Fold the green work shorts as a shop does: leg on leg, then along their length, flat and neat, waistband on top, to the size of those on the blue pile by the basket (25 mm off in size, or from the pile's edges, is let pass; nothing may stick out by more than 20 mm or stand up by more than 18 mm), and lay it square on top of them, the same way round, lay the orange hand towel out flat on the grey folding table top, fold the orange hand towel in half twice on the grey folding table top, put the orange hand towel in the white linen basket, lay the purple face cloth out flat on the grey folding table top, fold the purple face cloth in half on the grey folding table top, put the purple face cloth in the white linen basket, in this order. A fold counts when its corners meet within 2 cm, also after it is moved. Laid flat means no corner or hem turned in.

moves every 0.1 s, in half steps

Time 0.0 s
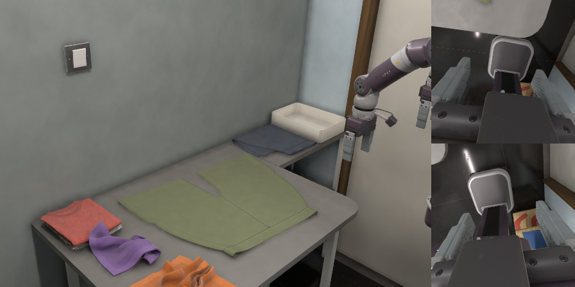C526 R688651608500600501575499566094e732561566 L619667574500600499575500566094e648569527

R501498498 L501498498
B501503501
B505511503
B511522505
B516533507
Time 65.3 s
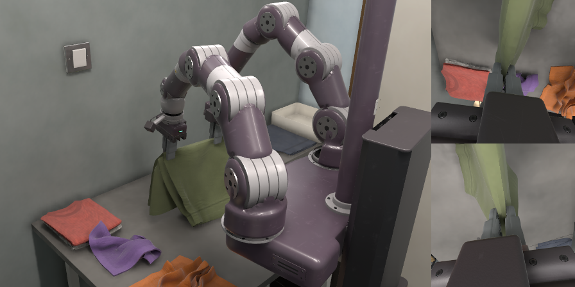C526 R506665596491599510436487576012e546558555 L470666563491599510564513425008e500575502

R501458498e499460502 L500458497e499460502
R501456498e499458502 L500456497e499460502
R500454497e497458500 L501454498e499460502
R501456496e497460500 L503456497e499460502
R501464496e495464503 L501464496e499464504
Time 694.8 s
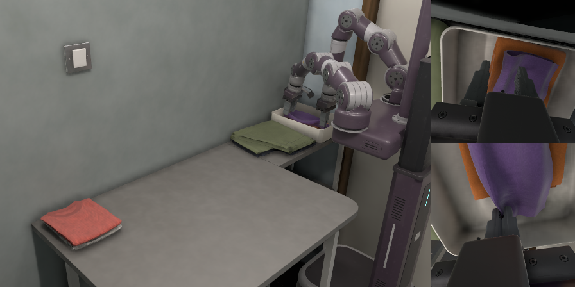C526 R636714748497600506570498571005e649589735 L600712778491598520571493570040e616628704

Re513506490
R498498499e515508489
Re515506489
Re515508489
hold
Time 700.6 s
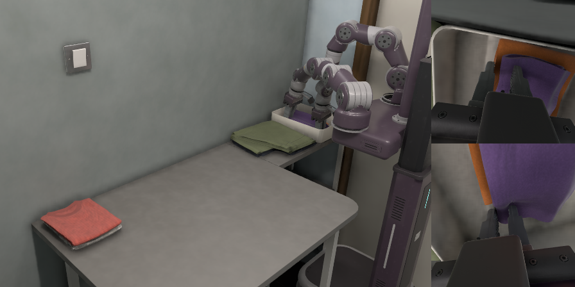C526 R632723744506599513571487569018e645599726 L600718778485597519571497570027e617634705

R503500500500500500496
R504500501
R504502501500500500496
hold
R503500500500500500497
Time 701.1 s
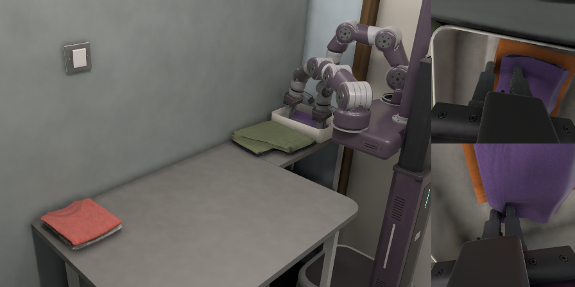C526 R633723745506599513571487569011e645599726 L600718778485597519571497570027e617634705

hold
R503500500500500500497
R503500500
R503498500
R504498501
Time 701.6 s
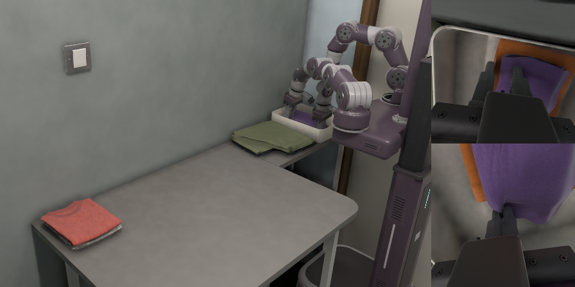C526 R634723746506599513571487569004e646599727 L600718778485597519571497570027e617634705

hold
R501500498
hold
hold
R501500498
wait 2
L500484497
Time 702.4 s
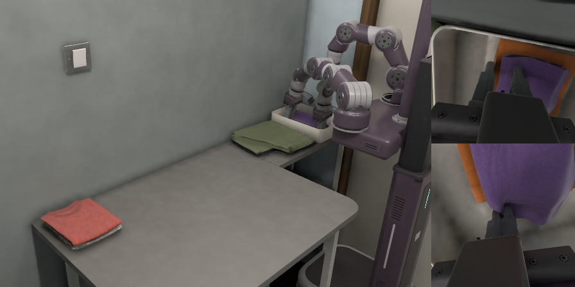C526 R634723746506599513571487569004e646600727 L600718778485597519571497570027e617634705

L500470497
L497468495
L494476489
hold
hold
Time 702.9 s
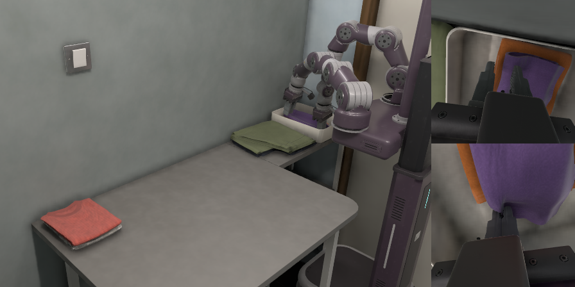C526 R634723746506599513571487569004e646600727 L599713777485597519571497570027e617627704

L500506497
L500514500
L506516505
L513514509
L515514510
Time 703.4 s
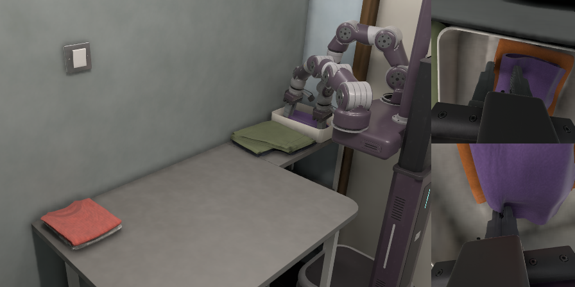C526 R634723746506599513571487569004e646600727 L600716779485597518571497570027e617632705

L512514508
L506510502
hold
hold
hold
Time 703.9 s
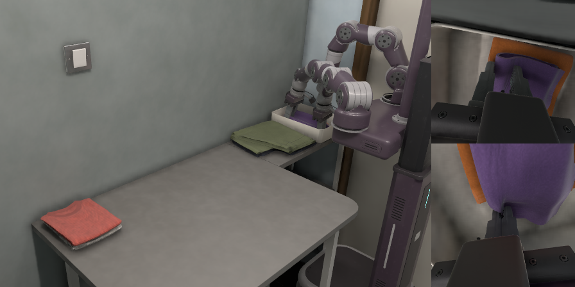C526 R634723746506599513571487569004e646600727 L602718780485597519571497570027e618637705

L498482496
L497468495
L490470487
L484480481
L485490484
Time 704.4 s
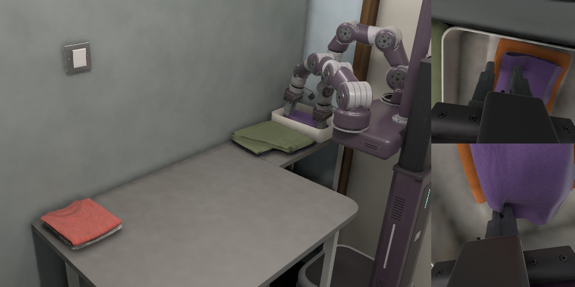C526 R634723746506599513571487569004e646600727 L599713778485597519571497570027e617629704

L489500488
L495510490
L498514496
L500516497
L501514498
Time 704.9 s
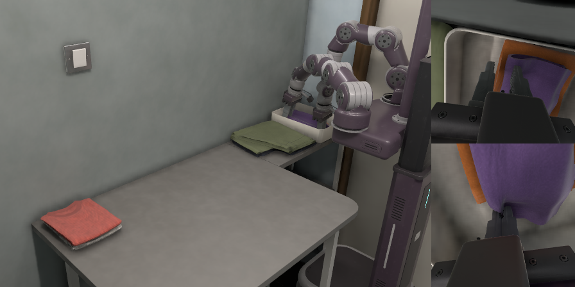C526 R634723746506599513571487569004e646600727 L598717777485597519571497570027e616629704

L503508500
L504502501
L509498505
L512498508
L512500508
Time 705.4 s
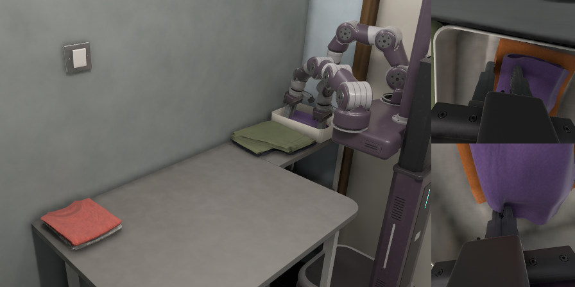C526 R634723746506599513571487569004e646600727 L600718778485597519571497570027e617633705

L512500508
L512500508
L509500505
L504500501
hold
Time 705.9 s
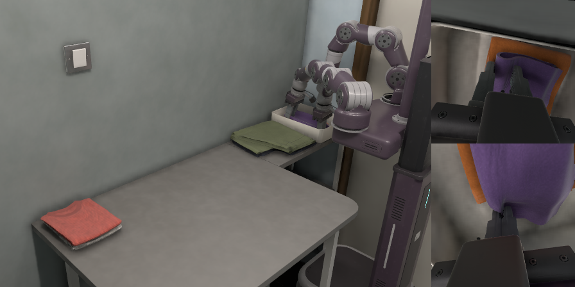C526 R634723746506599513571487569004e646600727 L602718780485597519571497570027e619638705

hold
hold
L500486497
L497474495500500500492
L494472492
L491478489500500500492
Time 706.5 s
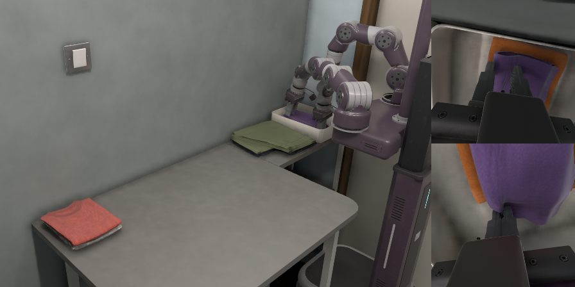C526 R634723746506599513571487569004e646600727 L602714780485597519571497570027e618633705

L491488489
L495498490
L498508493
L500514497
L500516497
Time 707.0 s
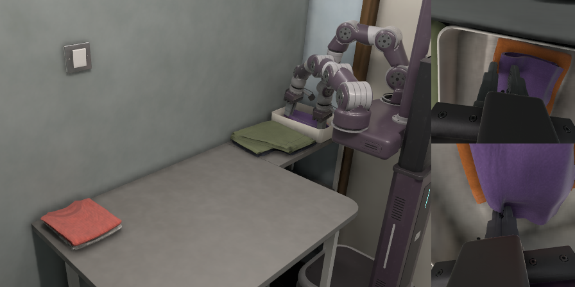C526 R634723746506599513571487569004e646600727 L600715779485597518571497570019e617632705

L500514497
L501510498
L501508498
hold
hold
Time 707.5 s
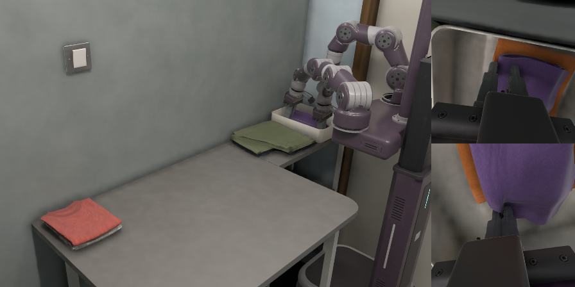C526 R634723746506599513571487569004e646600727 L600718779485597518571497570019e618635705

hold
hold
L501498498502500501495
L503498500502500501491
L504498501
L504498501500500500497
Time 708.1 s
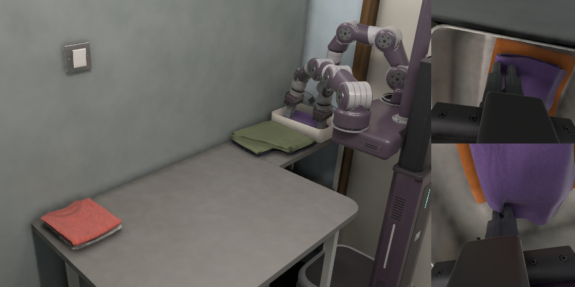C526 R634723746506599513571487569004e646600727 L601718779485597519571497570009e618635705

L503498500
L503498500
L503498500
L503498500
hold
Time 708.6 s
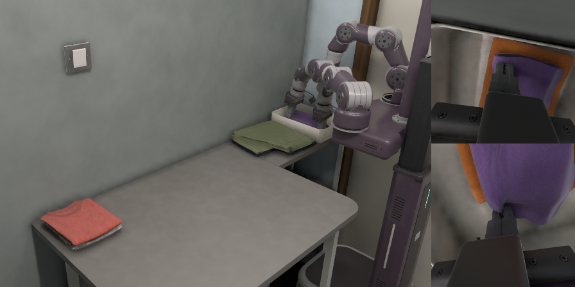C526 R634723746506599513571487569004e646600727 L601718780485597519571498570002e618637705

hold
hold
L500498494501500498510
L498496493501500498523
L497496492
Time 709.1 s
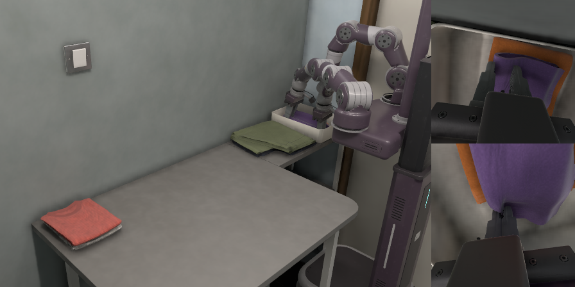C526 R634723746506599513571487569004e646600727 L601718779485597519571497570025e618635705

L494498492
L495500493
L498504496
L501506498
L501506498
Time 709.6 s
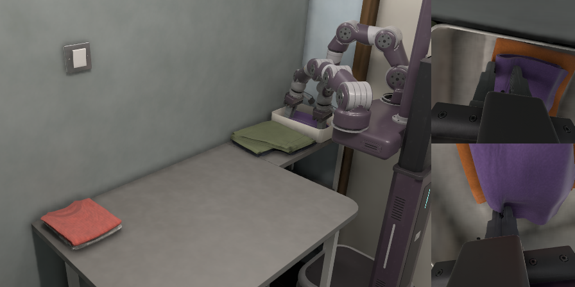C526 R634723746506599513571487569004e646600727 L601719779486597519571497570025e618635705

hold
hold
hold
L501498498500500500495
L503498500500500500490
hold
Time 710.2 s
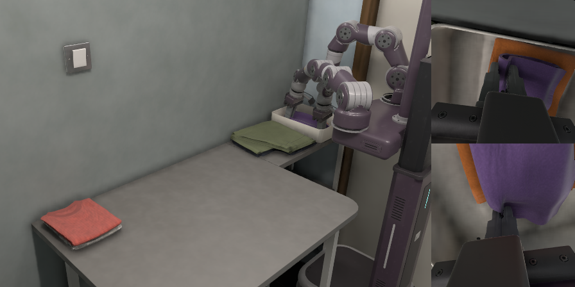C526 R634723746506599513571487569004e646600727 L601719779486597519571497570015e618636705

L503500500500500500497
L503498500
L504498501500500500496
hold
L503500500500500500497
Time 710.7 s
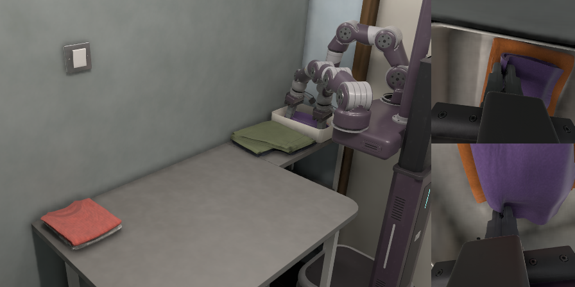C526 R634723746506599513571487569004e646600727 L602719780486597519571497570005e618637705

L503498500
L503500500
L503500500
L503500500
L501500498500500500490
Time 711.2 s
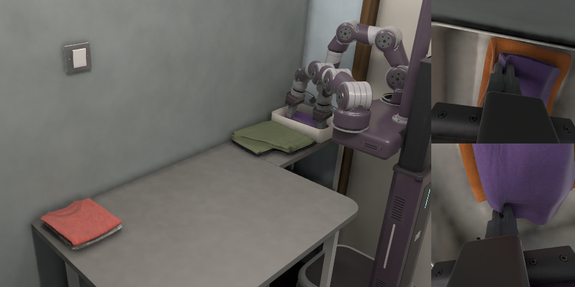C526 R634723746506599513571487569004e646600727 L603719781486597519571497570004e619639705

hold
hold
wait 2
R501494498e511500494 L500496497502500501500e501504498
R501488498498498499500e510494495 L498492496e500488503
R501478498496498499500 L500488494
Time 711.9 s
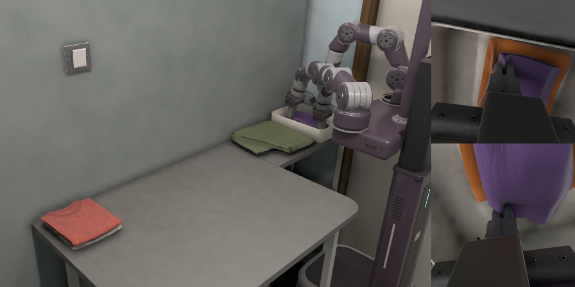C526 R634722746506599512571487569004e647599726 L603718781485597519571497570004e619638705

R498472499493498499500e503476505 L498484496
R500470497493500499500 L497482495
R500470494496500499500 L495480493
R501476493 L495482493
R501484493497500500500 L497488495
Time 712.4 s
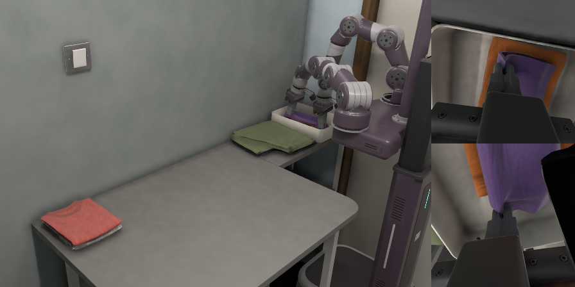C526 R634715745507600507570490570004e649593727 L602714780485597519571497570004e618632705

R501490496
R500496497500500500500 L500496497
hold
hold
R498498496 L498498493
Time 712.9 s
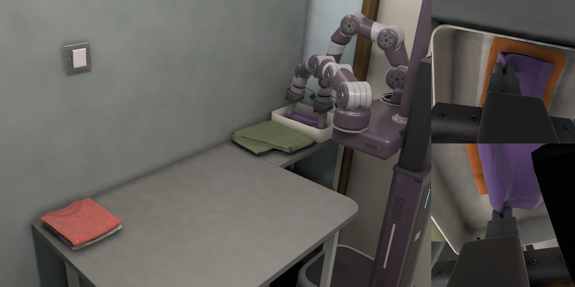C526 R634714745507600506570491570004e649591727 L602714780485597519571497570004e618632705

R495498493 L494498492
R492498488 L489498488
R487498484 L487498484
R486498483499500502500 L484496481
R486498483 L483498480
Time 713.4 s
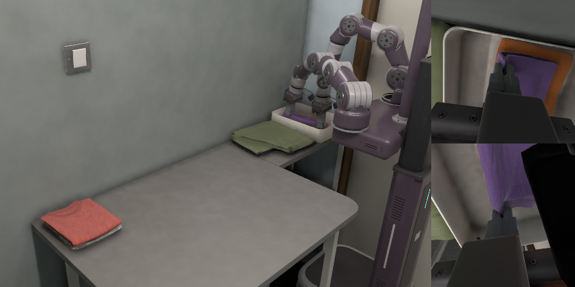C526 R632714742506600506571491570004e647592725 L599714777485597519571497570004e617627704

R484498481 L483498480
R483498483499500502500 L483498480
R485498484 L484498481
R487500484 L486498483499498502500
R490498487 L489496488
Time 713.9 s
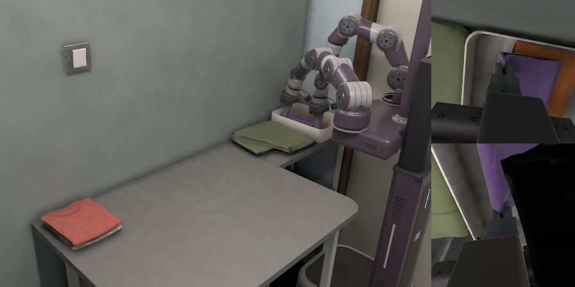C526 R627714738506600505571492570004e645592722 L594714773485597519571497570004e614622703

R492498491 L492498491500500500500
hold
hold
hold
R500506497 L500500497
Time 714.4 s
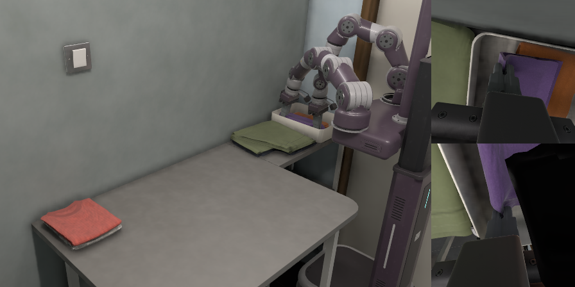C526 R626714737505600505571492570004e644592721 L593714772485597519571497571004e614622702

R498512499 L500504497
R498514499 L498504496
R500512497500500500512 L500504497500500500512
R503506497
R503500500500500500507 L503498497502500501516
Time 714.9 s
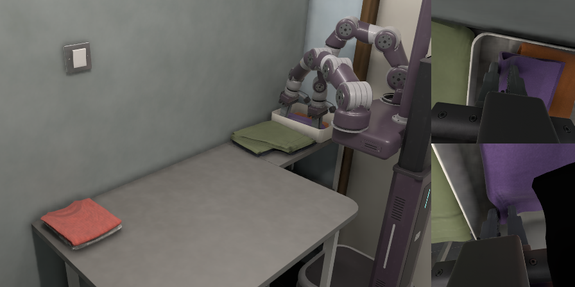C526 R626718737506600505571492570023e643595722 L593715772485597519571497571024e613623702

R504496501 L503494500
R506492502 L504492501500500500500
R506484502 L504486501
R503474500 L503478500
R503460500 L501464498
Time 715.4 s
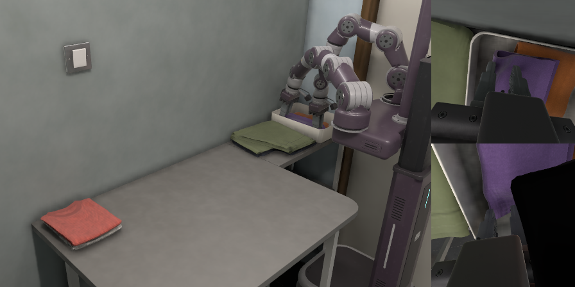C526 R627713738506600505571493570023e645592722 L594712772484597519571497571024e614621702

R504450501500500500505 L501456498500500500504
R507446501 L504452498
R516446500500500500513 L507452501500500500508
R524450500 L511452502
R533456499500500500506 L516454500500500500506
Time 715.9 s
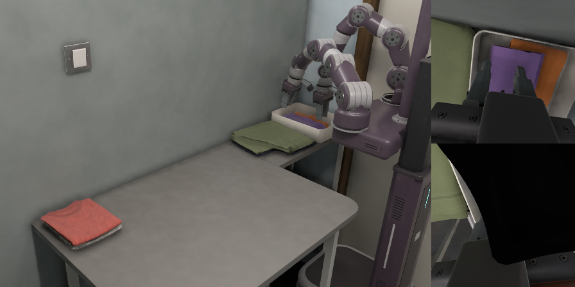C526 R631700739505600505571493571042e653581719 L596699773485597519571497571042e615613701

R530468499 L516460503
R525478498 L514472502
R514490499 L508484499
R504496498
hold
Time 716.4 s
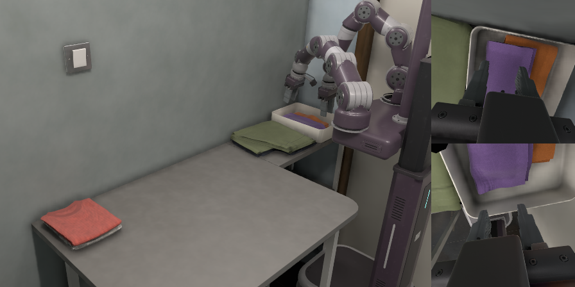C526 R636696739505600505570493571042e658577718 L598695774484597519571497571042e617610700

R500498497
R503496497501500498504 L498496496500500500504
R505492497 L497490485
R508484497500500500507 L496480470500502497507
R511476496 L495468454498502496500
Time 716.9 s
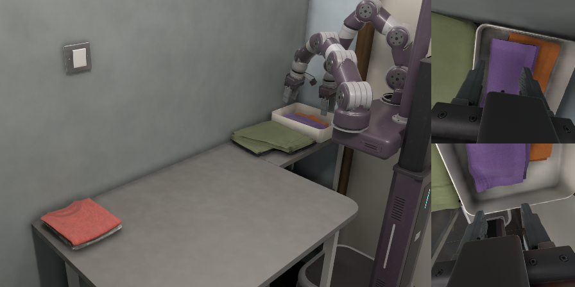C526 R637694739505600505570493571053e660575717 L598692770486597519571497570053e616606698

R515468495499500502508 L493460438498502496508
R518464494 L490456428498504496500
R520464496500500500509 L489456421497504495509
R521466494500500500500 L490458417495502493500
R519468493499500502503 L489462414495502493503
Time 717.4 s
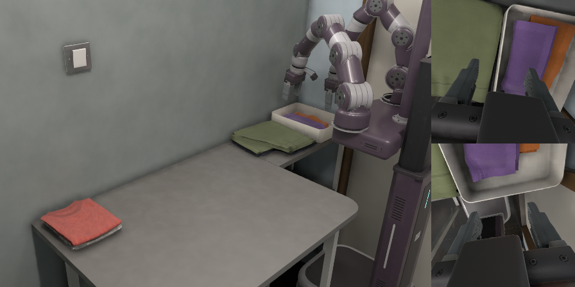C526 R642685738504600504571494571073e668569713 L595681750491598518573494568073e614587685

R517472493 L489468414494502495500
R518474492500500500503 L488474413493500496503
R518474492500500500500 L488474413493500496500
R518476492499500502503 L489476411493500496503
R518476492 L489476411493500496500
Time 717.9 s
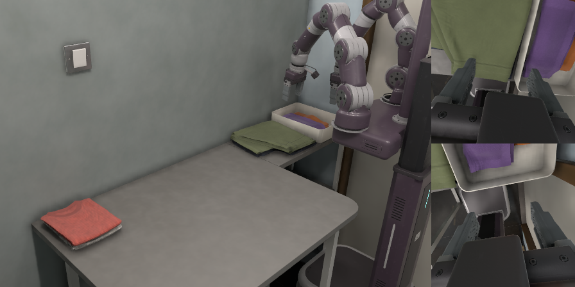C526 R647678736503600503571496571079e675565709 L592674727495599514573495568079e613574670

R518478492499500502503 L491476410493500496503
R516478490 L489478409493500496500
R515480492499500502503 L489480409493500496504
R515480492 L489482409491500498500
R516482490497500500503 L489484409491500498503
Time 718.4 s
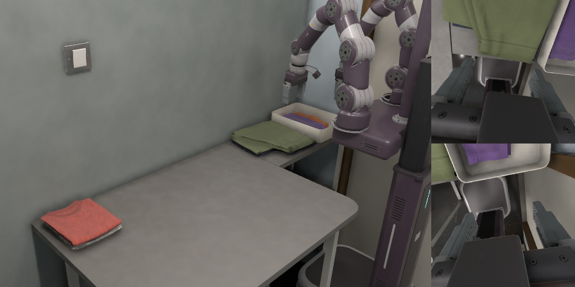C526 R651673735501600502570498571088e682562704 L590669704498600508573496568089e614566655

R516484490 L489486406491500498500
R515486489500500500503 L487488407491500498500
R513488490e513492488 L489492411491500498500
R511490491499500502500e511492491 L491494421493500499503
R508494494e508496494 L491496440493500499500
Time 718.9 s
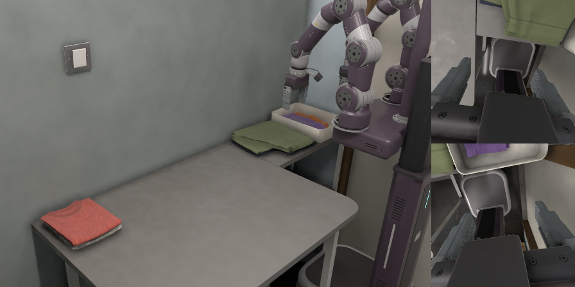C526 R655670732500600501571499571091e686560701 L587667681500600503573498568092e617561641

R507496495e507500495 L494498455
Re503500497 L497500476496500502500
L499500492
hold
hold
